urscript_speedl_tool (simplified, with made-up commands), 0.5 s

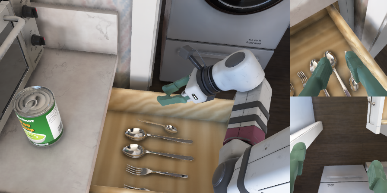R 528 232 476, 0 100 0, -93 0 37, 100. L 90 510 449, -64 72 26, 38 0 93, 24. Camera 1416, 5 76 65, 100 -7 0

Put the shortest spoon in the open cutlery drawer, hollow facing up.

right: speedl(in_tool([0.000, 0.001, 0.000, 0.00, 0.00, 0.00]), a=5)
right: rq_move(0)
left: speedl(in_tool([0.028, -0.005, -0.042, -0.01, 0.00, 0.00]), a=5)
left: rq_move(25)
